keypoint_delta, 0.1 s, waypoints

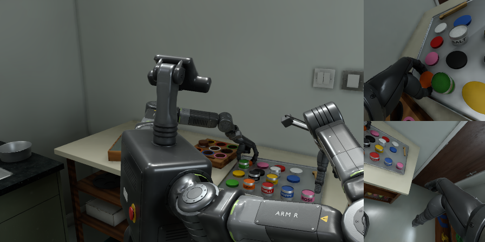R 382 415 784, 0 100 0, 75 0 66, 96, tips 15 -12 123, 21 106 124, 4 106 125, -13 107 122, -28 104 102. L 287 628 1391, 0 100 0, -96 0 -27, 47, tips 15 -17 124, 24 -79 125, 6 -79 125, -10 -40 64, -21 -39 57. Base. Camera 646, 0 29 96, 100 1 0

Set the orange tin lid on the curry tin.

R499500500501501502503499499 L500495500513499504486499496t501490499i499507499m500507499r500500495l500500496 B500500500
